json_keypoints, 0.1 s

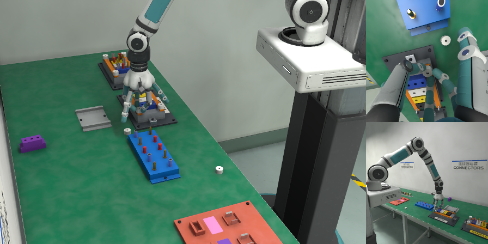R 560 -142 65, 0 0 -100, 50 -87 0, 21, tips 0 -17 146, 95 -31 143, 17 9 146, -3 18 146, -98 -32 141. Base. Camera 796 1234 884, -23 -81 -53, -97 26 3
{"arm": {"points": [559.9, -142.4, 185.4, 550.0, -124.3, 65.5, 570.1, -159.6, 65.4], "thumb": [0.0, -17.1, 145.8], "index": [94.6, -31.0, 142.7], "middle": [17.0, 9.0, 146.0], "ring": [-3.1, 18.3, 145.7], "little": [-98.0, -32.0, 141.2]}, "base": [0.0, 0.0, 0.000]}

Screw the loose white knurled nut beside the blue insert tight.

{"arm": {"points": [561.0, -142.2, 186.5, 548.8, -125.9, 66.6, 573.2, -157.5, 66.5], "thumb": [0.0, -15.3, 144.8], "index": [95.1, -31.5, 142.1], "middle": [17.0, 9.0, 145.0], "ring": [-3.8, 18.4, 144.6], "little": [-97.1, -32.2, 141.1]}, "base": [0.0, 0.1, 0.000]}
